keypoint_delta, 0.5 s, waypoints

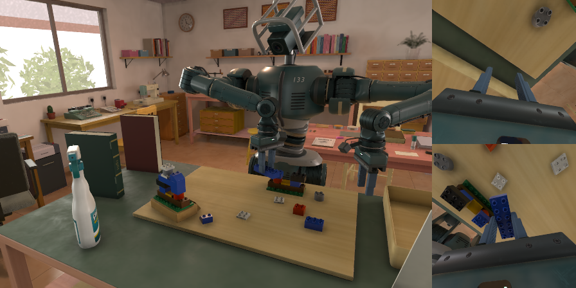R 163 364 890, 0 100 -1, -83 0 -55, 30. L 445 389 777, 0 100 0, 9 0 100, 50. Base. Camera 474, -1 29 96, 100 3 0

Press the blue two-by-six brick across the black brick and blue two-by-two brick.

R556489518472500490531500513
